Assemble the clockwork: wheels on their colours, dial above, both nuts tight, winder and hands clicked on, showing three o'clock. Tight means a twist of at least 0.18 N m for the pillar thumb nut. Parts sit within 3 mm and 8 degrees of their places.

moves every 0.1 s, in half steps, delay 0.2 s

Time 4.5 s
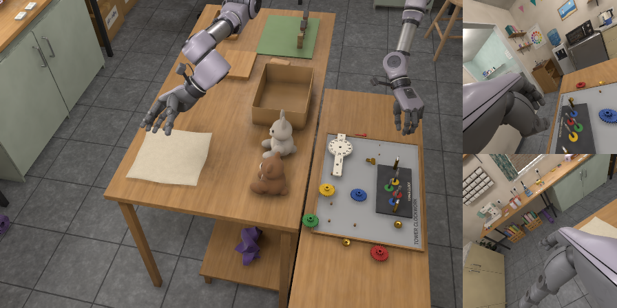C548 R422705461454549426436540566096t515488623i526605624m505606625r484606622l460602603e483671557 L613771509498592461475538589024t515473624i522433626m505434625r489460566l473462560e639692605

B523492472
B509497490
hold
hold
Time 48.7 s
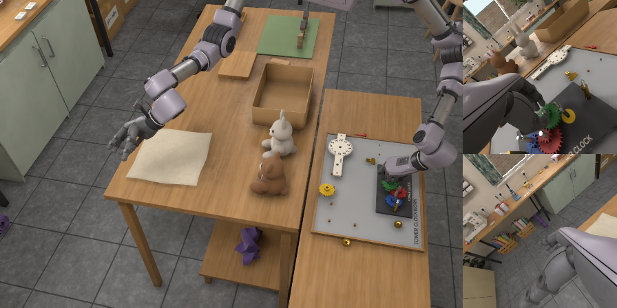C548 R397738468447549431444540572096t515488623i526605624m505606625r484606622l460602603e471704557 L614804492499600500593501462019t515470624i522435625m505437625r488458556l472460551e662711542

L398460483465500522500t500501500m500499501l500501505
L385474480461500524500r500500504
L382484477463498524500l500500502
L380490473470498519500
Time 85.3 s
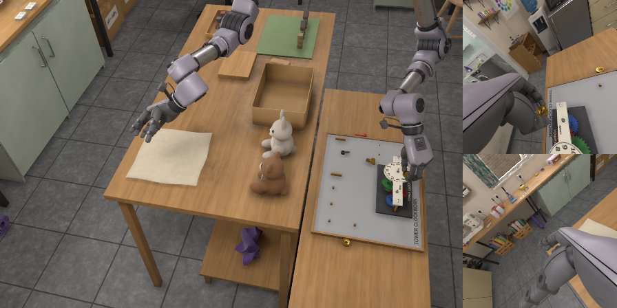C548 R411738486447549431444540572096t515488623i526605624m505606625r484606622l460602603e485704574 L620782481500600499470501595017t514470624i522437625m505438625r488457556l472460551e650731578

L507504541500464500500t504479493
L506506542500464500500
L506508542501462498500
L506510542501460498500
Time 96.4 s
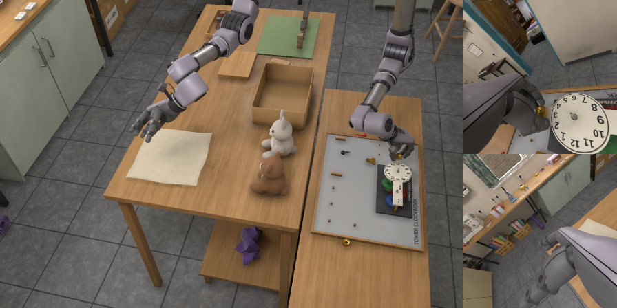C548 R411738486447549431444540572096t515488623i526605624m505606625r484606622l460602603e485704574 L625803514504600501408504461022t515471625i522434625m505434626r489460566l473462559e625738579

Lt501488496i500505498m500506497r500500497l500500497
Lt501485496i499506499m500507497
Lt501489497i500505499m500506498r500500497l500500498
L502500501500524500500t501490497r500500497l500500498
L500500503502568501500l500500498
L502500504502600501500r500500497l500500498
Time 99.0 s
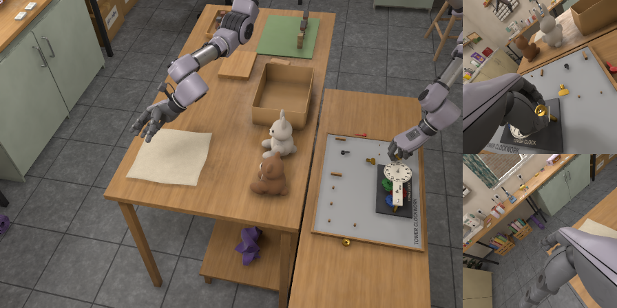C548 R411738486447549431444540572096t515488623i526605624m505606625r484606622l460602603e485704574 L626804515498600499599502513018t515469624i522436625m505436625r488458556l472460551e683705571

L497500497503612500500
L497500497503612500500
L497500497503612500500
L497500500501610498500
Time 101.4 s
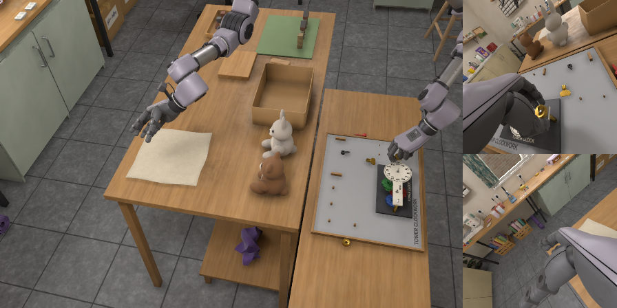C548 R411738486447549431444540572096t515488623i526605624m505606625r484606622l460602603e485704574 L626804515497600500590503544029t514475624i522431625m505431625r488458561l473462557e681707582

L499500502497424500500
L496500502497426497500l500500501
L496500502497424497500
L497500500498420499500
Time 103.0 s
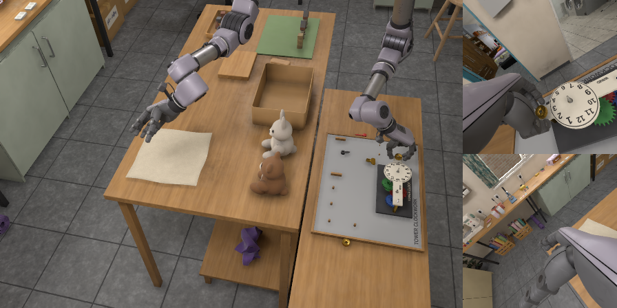C548 R411738486447549431444540572096t515488623i526605624m505606625r484606622l460602603e485704574 L625804515503600499400503499030t515476624i522431625m505431625r489460566l473463560e626736589

hold
hold
L500500500500500500500
hold
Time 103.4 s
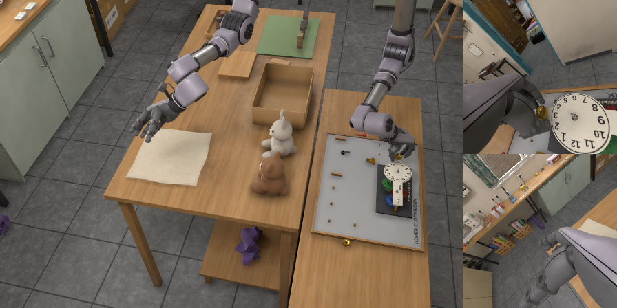C548 R411738486447549431444540572096t515488623i526605624m505606625r484606622l460602603e485704574 L625803515503600501408504461030t515476624i522431625m505431625r489460566l473463560e626738579

hold
Lt500498500i500503500m500503500
Lt500496500i500505500m500504500
Lm500504500
Lt500497500i500505500m500504500
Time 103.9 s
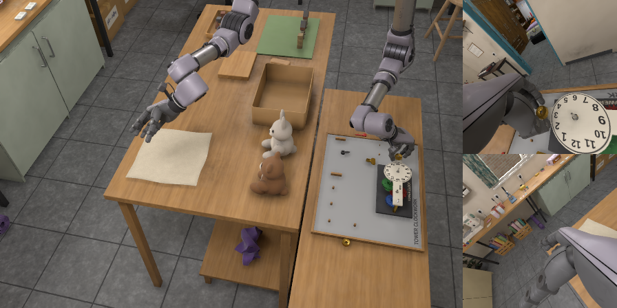C548 R411738486447549431444540572096t515488623i526605624m505606625r484606622l460602603e485704574 L625803515503600501408504461029t515476624i522431625m505432625r489460566l473463560e626738579

Lt500497500
Lt500499500i500501500m500501500
Lt500492498i500504498m500503498r500500498l500500499
Lt501486496i499507497m500506497r500500497l500500497
L498502499500524500500t501484495i499508497m500507497r500500497
L500500500499568502500i499508498m500507498r500500497l500500497
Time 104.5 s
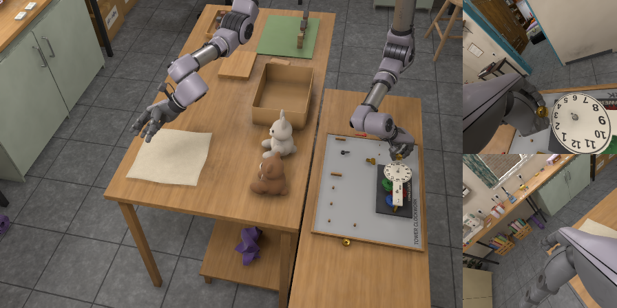C548 R411738486447549431444540572096t515488623i526605624m505606625r484606622l460602603e485704574 L625803515503600501408504461020t515471624i522436625m505436625r489460565l473462559e626738579

L499500502499602502500r500500497l500500498
L499500502500612500500t502486496m500508497r500500497l500500498
L500500503498612499500r500500497l500500498
L500500503497612500500
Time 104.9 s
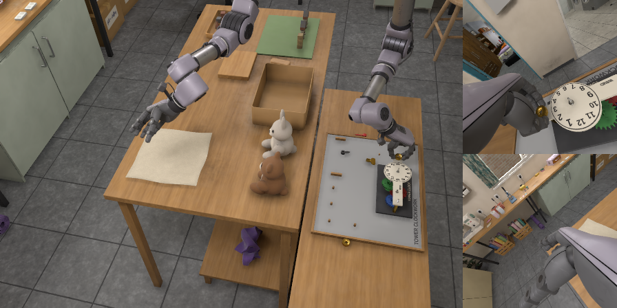C548 R411738486447549431444540572096t515488623i526605624m505606625r484606622l460602603e485704574 L625803515503600500403503524018t515470624i522437625m505437625r489460560l473462555e628735594

L500500503499612502500r500499497l500499498
L502500501499612502500
L502500501499610502500
L502500501499612502500m500507498r500499499l500499499
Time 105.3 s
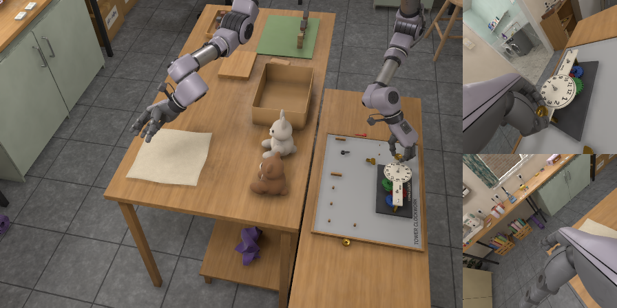C548 R411738486447549431444540572096t515488623i526605624m505606625r484606622l460602603e485704574 L625803515502600497452503588018t516471624i522437625m505437624r488459557l473462553e644726607

L502500501500604503500
L502500501500590503500
L502500501500582503500t500485496m500507497r500499499l500499499
L503500500500576500500
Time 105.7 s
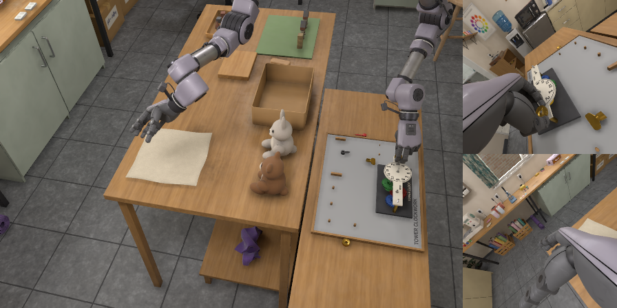C548 R411738486447549431444540572096t515488623i526605624m505606625r484606622l460602603e485704574 L625803515500600497526503596018t516470624i522437625m505437625r488458556l472461552e664717604

L503500500500574500500
L503500500500574500500
L503500500500576500500
L503500500503580500500
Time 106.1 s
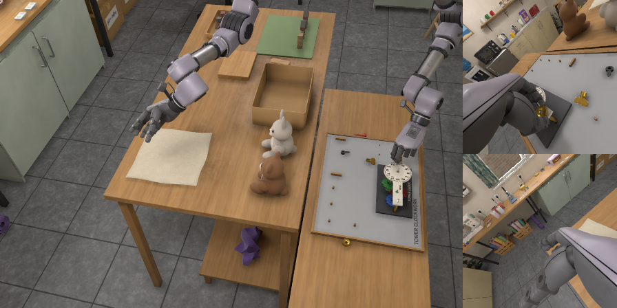C548 R411738486447549431444540572096t515488623i526605624m505606625r484606622l460602603e485704574 L625803515498600497568504573018t515470624i522437625m505437625r488457555l472460551e673712595

L503500500503582500500
L501500498503592500500
L501500498503602500500
L501500498502610501500
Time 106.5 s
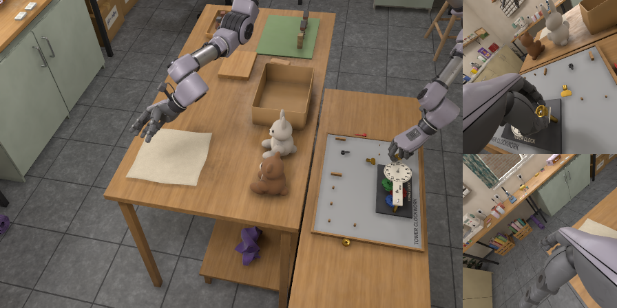C548 R411738486447549431444540572096t515488623i526605624m505606625r484606622l460602603e485704574 L626804515497600498597503523018t515470624i522437625m505437625r488457555l472460551e683705575

L500500497502614501500
L500500497501614498500
L500500497501616498500
L500500497503614497500
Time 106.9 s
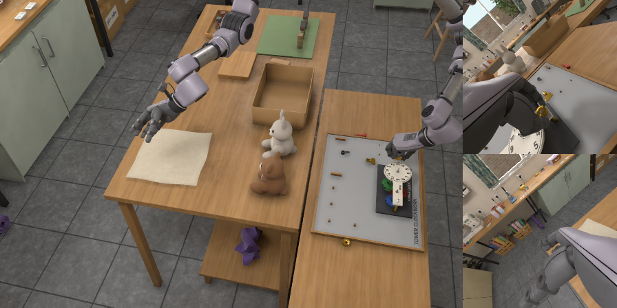C548 R411738486447549431444540572096t515488623i526605624m505606625r484606622l460602603e485704574 L626804515496600501578504437018t515470624i522437625m505437625r488457555l472460551e672716560

L500500497501610496500
L498498499501574496500
L498498499501528496500
hold
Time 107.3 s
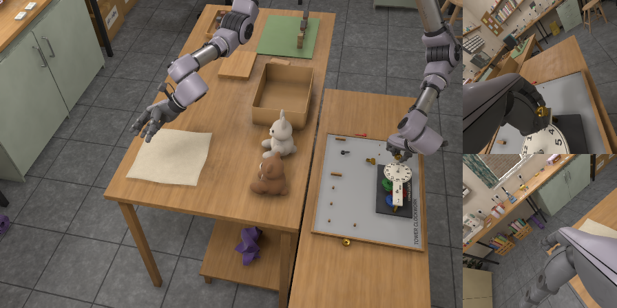C548 R411738486447549431444540572096t515488623i526605624m505606625r484606622l460602603e485704574 L626804515498600503519503402018t515470624i522437625m505437625r488457555l472460551e655727558

hold
L500500500501498498500t501488496m500506498
L500500500500492500500t501495499i500503499m500503499
L500498500500482500500t500501500i500499500m500499500
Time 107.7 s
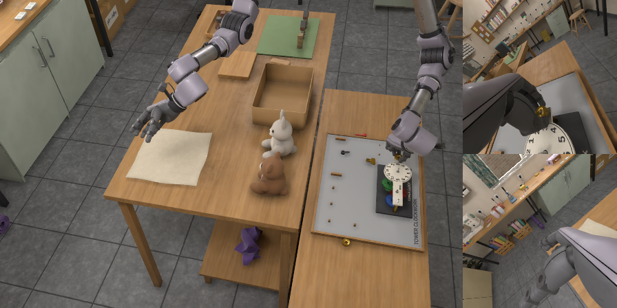C548 R411738486447549431444540572096t515488623i526605624m505606625r484606622l460602603e485704574 L626803515499600504514504401018t515470624i522437625m505437625r488457555l472460551e651729558

L500500500500468500500
L501500498500438500500i500499500m500499500
L502500501500408500500t500501500i500499500m500499500
L503500503500394500500t500502500i500498500m500497500
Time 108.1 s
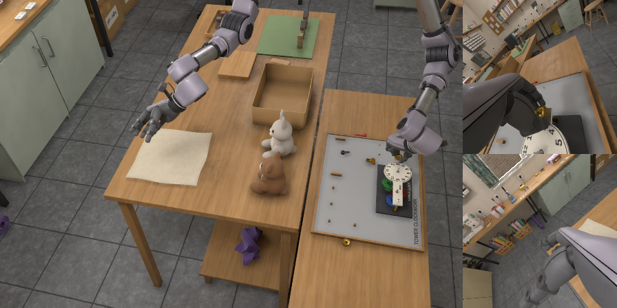C548 R411738486447549431444540572096t515488623i526605624m505606625r484606622l460602603e485704574 L625804515499600503540503408022t515472624i522435625m505436625r488457555l472460551e658725558

L502498501500390503500t500504500i500497500m500496500
L502498501500392503500t500502500m500497500r500501501l500500501
L502500501499390502500t500501500i500498500r500501505l500501504
L500500503499392502500m500499500r500502508l501502505
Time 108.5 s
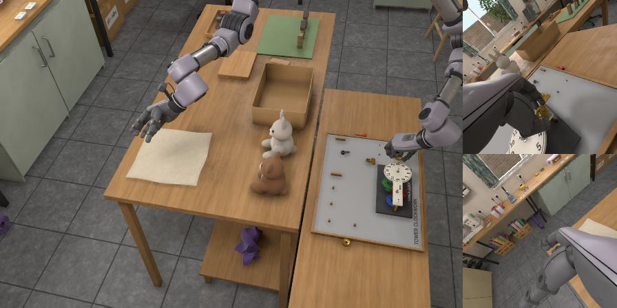C548 R411738486447549431444540572096t515488623i526605624m505606625r484606622l460602603e485704574 L625803515497600502589503455028t515475624i522432625m505432625r488457555l472460551e673714561

L499502504499398502500r500502507l501502506
L500500503499406502500r500501505
L497500503497414500500l500500503
L497500500497420500500r500500502
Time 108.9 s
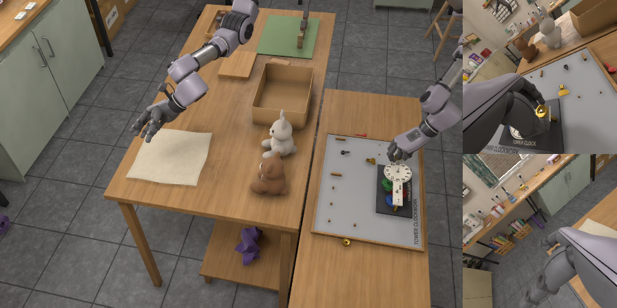C548 R411738486447549431444540572096t515488623i526605624m505606625r484606622l460602603e485704574 L626804515497600500596503529029t515475624i522431625m505431625r489460563l473462557e683705572

L497500500497426500500l500500501
L499500502498426499500
L497500503498424499500
L494500500498422499500
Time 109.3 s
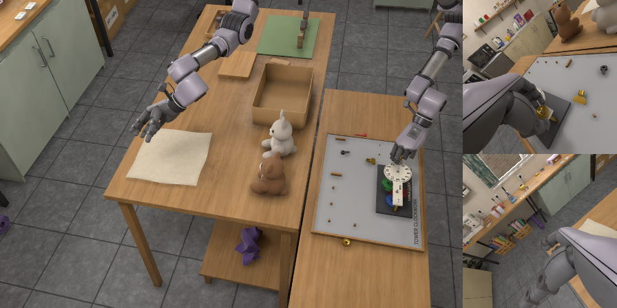C548 R411738486447549431444540572096t515488623i526605624m505606625r484606622l460602603e485704574 L626803515497600498563503577029t515475624i522431625m505431625r489460566l473462559e676711592

L497500500498422499500
L498502499497414497500
L498502499498402499500
L497500497498394499500
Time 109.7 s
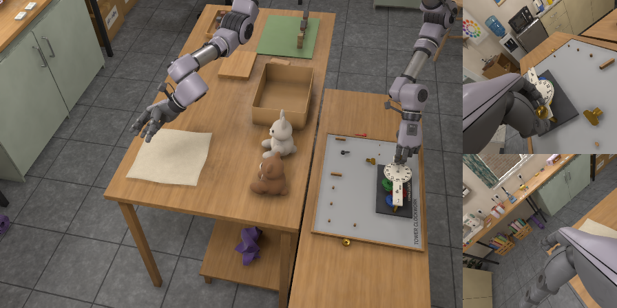C548 R411738486447549431444540572096t515488623i526605624m505606625r484606622l460602603e485704574 L625803515499600498511503599029t515475624i522431625m505431625r489460566l473462559e663717604

L498498496500390497500
L500500497500390497500
L498500499501392498500
L498500499501390498500
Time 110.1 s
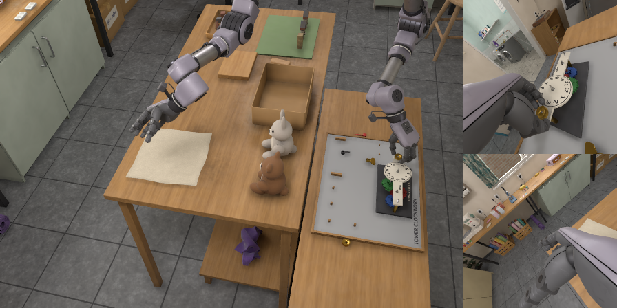C548 R411738486447549431444540572096t515488623i526605624m505606625r484606622l460602603e485704574 L625803515502600497430503572029t515475624i522431625m505431625r489460566l473462559e638729605

L498500499501392498500
L501500498503390500500
L501500498503392500500
L501498498504416498500
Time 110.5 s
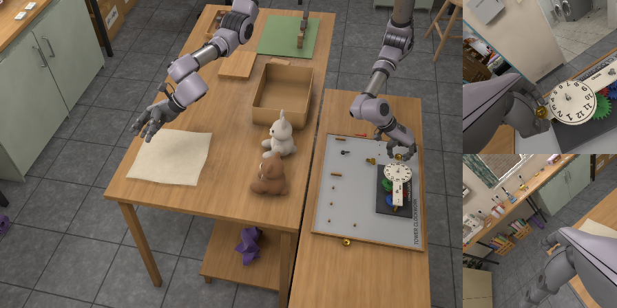C548 R411738486447549431444540572096t515488623i526605624m505606625r484606622l460602603e485704574 L625804515502600498400503509029t515475624i522431625m505431625r489460566l473462559e628735594

L500498500504458498500
hold
hold
hold
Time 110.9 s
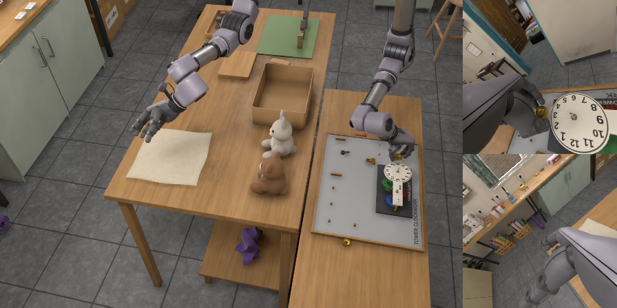C548 R411738486447549431444540572096t515488623i526605624m505606625r484606622l460602603e485704574 L625803515503600501408503461029t515475624i522431625m505431625r489460566l473462559e626738579

Lt500497500i500504500m500503500
Lt500496500i500505500m500504500
Lt500496500i500505500m500504500
Lt500496500i500504500m500504500
Lt500501500i500501500m500501500
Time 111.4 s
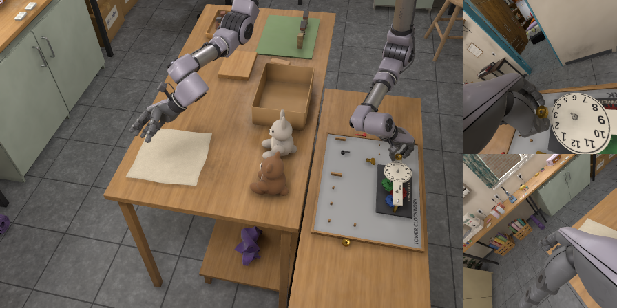C548 R411738486447549431444540572096t515488623i526605624m505606625r484606622l460602603e485704574 L625803515503600501408503462024t515473624i522434625m505433625r489460566l473462559e626738579

Lt501495499i500503499m500502499r500500499l500500499
Lt501489497i500506498m500504498r500500497l500500497
Lt502485496i499508498m500506498
L500500500500524500500r500500497l500500498
L500500500500568500500t502485496i499509498m500507498r500500497l500500498
L499500502500600500500l500500498
L500500503500610500500t501485495i499509497r500500497l500500498
